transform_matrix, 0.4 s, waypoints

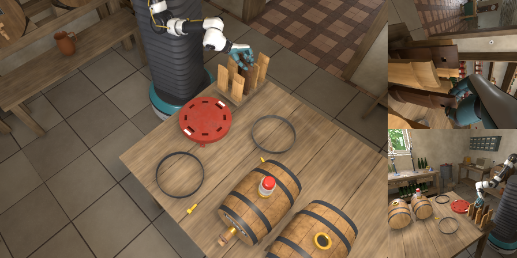R 597 -280 964, 68 -20 -71, 29 96 0, 8, tips 15 36 124, 24 59 125, 6 59 125, -10 40 64, -21 39 58. Base. Camera 874 -1169 1909, -30 43 -85, 87 50 -5
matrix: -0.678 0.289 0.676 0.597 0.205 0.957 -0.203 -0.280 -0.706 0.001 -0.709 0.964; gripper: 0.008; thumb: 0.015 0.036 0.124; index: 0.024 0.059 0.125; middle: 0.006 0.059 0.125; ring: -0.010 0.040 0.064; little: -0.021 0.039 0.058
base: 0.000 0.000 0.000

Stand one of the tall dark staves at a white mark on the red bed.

matrix: -0.680 0.280 0.678 0.597 0.199 0.960 -0.198 -0.280 -0.706 0.000 -0.708 0.983; gripper: 0.000; thumb: 0.017 0.053 0.118; index: 0.022 0.051 0.123; middle: 0.006 0.051 0.122; ring: -0.010 0.040 0.060; little: -0.021 0.039 0.054
base: 0.000 -0.001 -0.001
